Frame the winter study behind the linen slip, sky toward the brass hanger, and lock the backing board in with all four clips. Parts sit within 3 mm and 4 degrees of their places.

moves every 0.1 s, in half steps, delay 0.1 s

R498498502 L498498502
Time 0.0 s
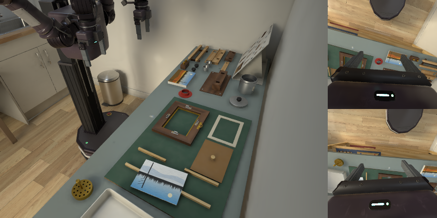C540 R425593445500600500527500596110e349524452 L470590513500600500528500596110e421514585

B502498497
L498500504 B509492490
B518484480
B526477470
B533470461
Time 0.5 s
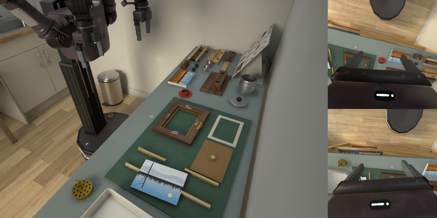C540 R424592438500600500532500595110e349524448 L472590504500600500532500595110e425514579

L500500494 B539464454
B542460449
B545458446
B546457444
B545456444
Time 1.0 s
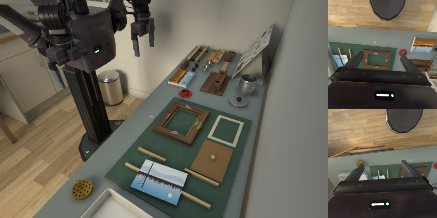C540 R416593400500600500549500587110e345524427 L476591456500600500549500587110e442514542

B543458447
B541462451
B536467457
B530473465
B522480474
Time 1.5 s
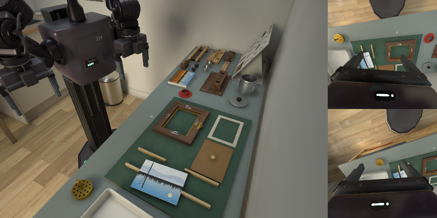C540 R401593366500600501565499576110e335525406 L470591409500600501565500576110e454514499

B514487483
B506495492
hold
hold
hold
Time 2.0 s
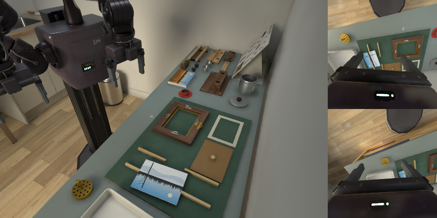C540 R396592360500600500568500573110e331524400 L468590400500600500568500573110e455514487

hold
hold
hold
hold
hold
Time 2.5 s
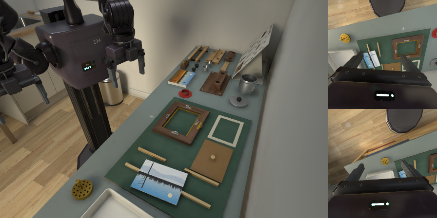C540 R396593359500600500568500573110e332524400 L468591400500600500568500573110e455514486

hold
hold
hold
R498498498502500496500
R496498494504500492500
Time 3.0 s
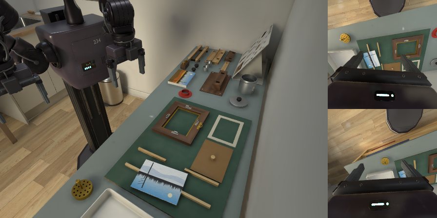C540 R397593359501600501568499574110e331525400 L468591400500600500568500573110e455514486

R492496490504500490500
R490496484504502486500
R488498480506502482500
R486502478510500478500
R486504474510498474500
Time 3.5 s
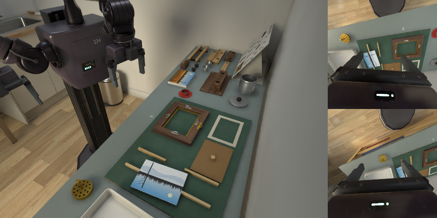C540 R394593353517598507567483573110e324532397 L468590400500600500568500573110e455514486

R486510470510498472500
R486516468512498470500
R490522468512496468500e466566470
R494530468512494466500e468574466
R500540468512490464500e476580462
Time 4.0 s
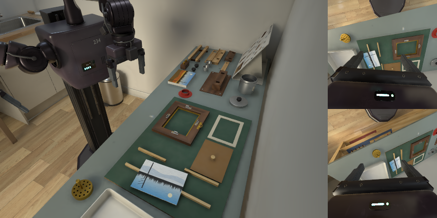C540 R391597345542589518557459571110e315544393 L468591400500600500568500573110e455514486

R510548472510488464500e484584460
R522558476510488466500e494586456
R534564482510484466500e508584452
R548568488508480466500e522586448
R562570496506478468500e534584446
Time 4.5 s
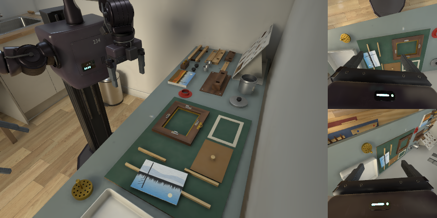C540 R396613337566567534528436571110e311568381 L468591400500600500568500573110e456514486

R574572504504476472500e548578442
R584570514502474474500e560572444
R594566522498472476500e570560444
R600560530492468480500e584546448
R600552534488466482500e594532452
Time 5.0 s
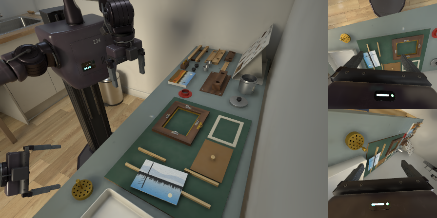C540 R419633339569548553491432573110e325588367 L468591400500600500568500573110e456514486

R598550538486466486500e600518458
R594542538482464488500e606502464
R586534536476464490500e604490470
R576526530472464492500e606482478
R568520524470464494500e606470488
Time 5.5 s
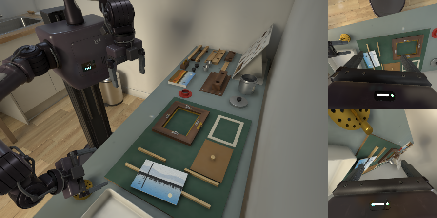C540 R446645348554551567457448574110e352591355 L468590400500600500568500573110e455514487

R560514514466466496500e598462496
R552506504464468496500e590456502
R544498494462468498500e588450510
R536492484462470500500e582450514
R528488478464474500500e572456520
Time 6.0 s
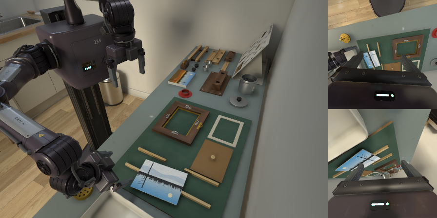C540 R462647347532574559430476568110e382577355 L468591400500600500568500573110e455515487

R522484474466476500500e562456522
R516480472466476500500
R510478470470478502500
R508476470474482502500
R506476474476486502500
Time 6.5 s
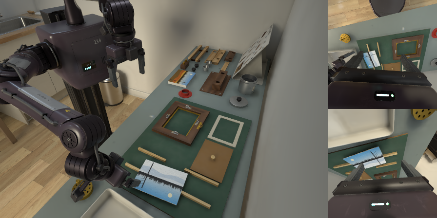C540 R466643339521588543418493556110e393568360 L468590400500600500568500573110e455514486

R504478480480488502500
R502482484484490500500
R500486490490494500500
R500490494494496502500
hold
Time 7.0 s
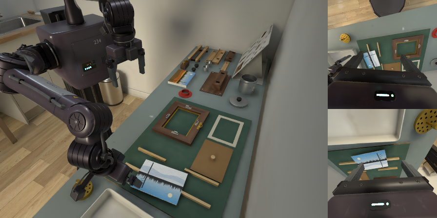C540 R467638333517594531413500549110e398562364 L468590400500600500568500573110e455514486

hold
hold
hold
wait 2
R496498508
R496496510
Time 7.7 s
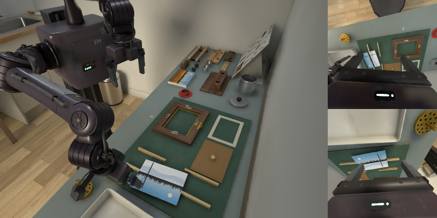C540 R467638333516594530412499548110e399562364 L468590400500600500568500573110e455514486

hold
hold
hold
hold
L504498498498498502500
L510496490496492506500
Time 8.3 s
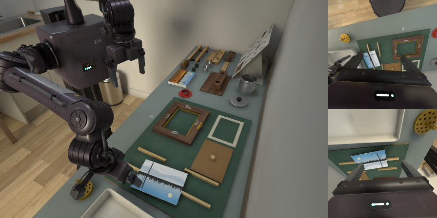C540 R467637334516594530412499548110e398561364 L468590400500600500568500573110e456515486

L520494480494486510500
L532494472492480512500
L546496464490472516500
L560500460488466520500
L578506458488460522500
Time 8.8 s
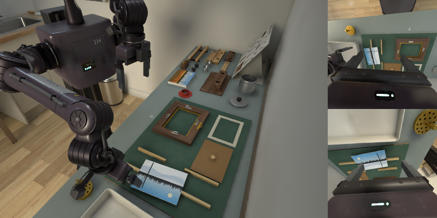C540 R467637333516594530412499548110e398561364 L475589393490599493555511583110e464518483

L596514460490452524500
L612526468492446526500
L628540478492442528500
L640558492496440526500
L648574508500436526500
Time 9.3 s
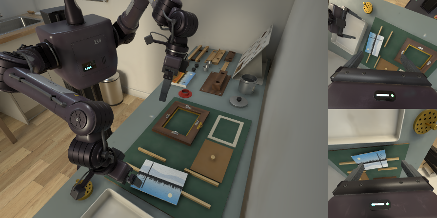C540 R467637333516594530412499548110e398561364 L503596382474594477506526596110e485532478

L648588526502436524500
L644598544506436522500
L636604560508438518500
L622604570510442516500
L606600578512448512500
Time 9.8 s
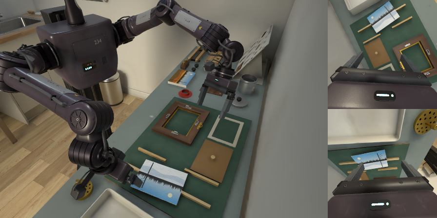C540 R467637333516594530412499548110e398561364 L544621389472589464445516582110e503554477

R496500504 L588590578512454510500
L570576572510462508500e518570498
L552560564508470504500e512558498
L534542548506478502500
L518524530504486502500
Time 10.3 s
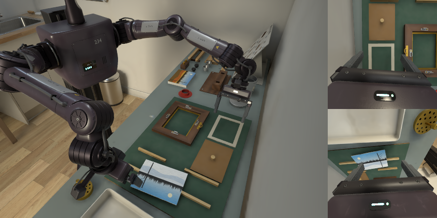C540 R467637334516594530412499548110e397561364 L568645409478590462415502553110e511571480

L502508514
hold
L494498502
hold
hold
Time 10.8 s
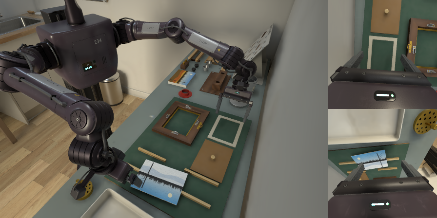C540 R467637334516594530412499548110e398561364 L571648412479591463412500548110e512574480

hold
L494498504
L490496506
hold
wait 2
L496512502500500500460
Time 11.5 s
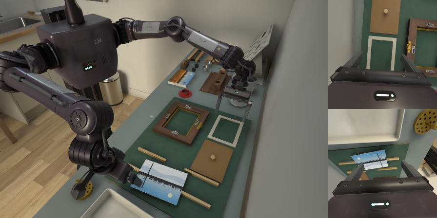C540 R467637334516594530412499548110e398561364 L570648413479591463412500548110e512573481

L494526502500500500460
L494532504500500498460
L496534504500500498460
L496534502500500500472
L496536502
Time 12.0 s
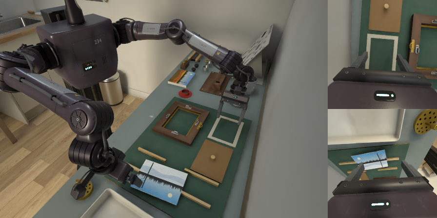C540 R467637334516594530412499548110e398561364 L570655413480591463412500548077e512576481

L496536502
L496534502
L496528504
L494526504
L494522504
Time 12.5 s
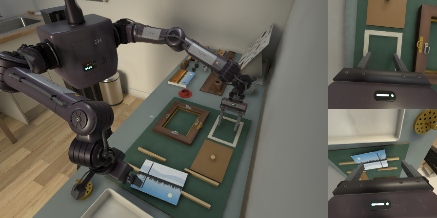C540 R467637334516594530412499548110e398561364 L571665413480591463412500548063e512584479

L494518502500498500516
L496510502
hold
hold
hold
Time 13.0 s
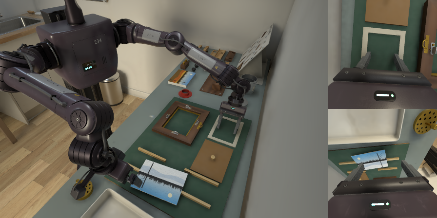C540 R467637334516594530412499548110e398561364 L571669412480591463412500547075e511588478

hold
hold
hold
L494480504
L494460504
L494444504
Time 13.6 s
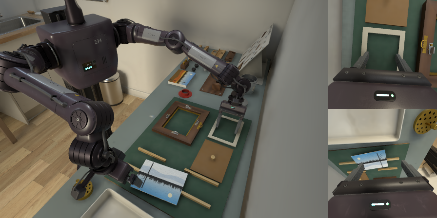C540 R467638334516594530412499548110e398561364 L571667412480591463412500548077e511586478

L488440506
L468450512e508458524
L442466518e516458552
L414482524e522476582
L396492530e522492602
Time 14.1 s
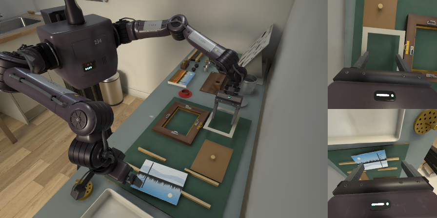C540 R467637333516594530412499548110e398561364 L559655415480591463412500547077e516572494

L388496532500502500500
L384498530
L382500528
L388500526
L402508524
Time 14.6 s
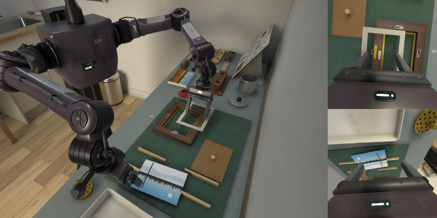C540 R467637334516594530412499548110e398561364 L531654423481591463412501548077e518571516

L422516520
L454528512
L484532504
L498520502
L500506502
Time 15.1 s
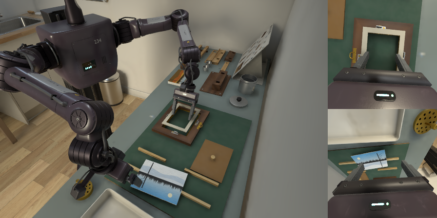C540 R467638334516594530412499548110e398561364 L518661427480591463412500548077e517575524

hold
L496498502
hold
L500508500
L500516498500502502500
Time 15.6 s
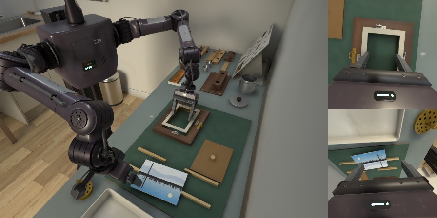C540 R467637334516594530412499548110e398561364 L518661427480591463412500548077e517575524

L498518498
L498514500
L498512502
L498512502
L498512500
